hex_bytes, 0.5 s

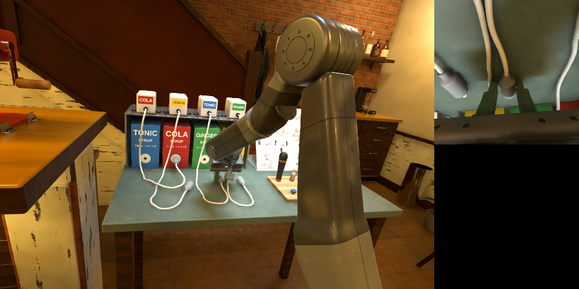R 57 390 770, -8 87 49, -99 0 -16, 29. Base. Camera 411, 3 32 95, 99 -11 0

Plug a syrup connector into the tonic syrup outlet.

78780E733800800800FFF800800800
